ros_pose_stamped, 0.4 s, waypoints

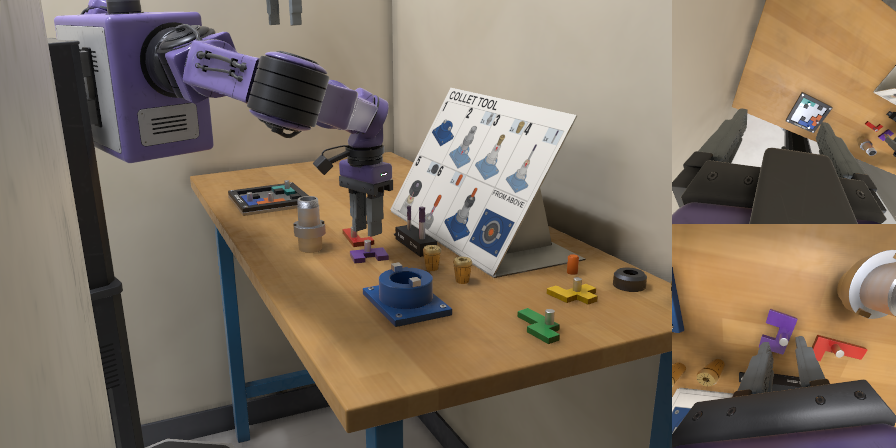R 334 -351 919, 0 0 -100, -8 100 0, 32. L 541 240 1272, 0 0 -100, 0 -100 0, 94. Base. Camera -405 -1316 1333, 54 78 -32, 81 -58 -4
right_pose: {position: {x: 0.3335, y: -0.3508, z: 0.9188}, orientation: {x: -0.038, y: 0.999, z: -0.002, w: 0.000}}
right_gripper: {position: 0.0317}
left_pose: {position: {x: 0.5413, y: 0.2397, z: 1.2722}, orientation: {x: -1.000, y: -0.001, z: -0.001, w: 0.000}}
left_gripper: {position: 0.0940}
base: {forward: 0.0000, left: 0.0000, turn_left: 0.000}

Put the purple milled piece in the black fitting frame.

right_pose: {position: {x: 0.3324, y: -0.3510, z: 0.8961}, orientation: {x: -0.038, y: 0.999, z: -0.004, w: -0.001}}
left_pose: {position: {x: 0.5411, y: 0.2398, z: 1.2723}, orientation: {x: -1.000, y: -0.001, z: -0.002, w: 0.000}}
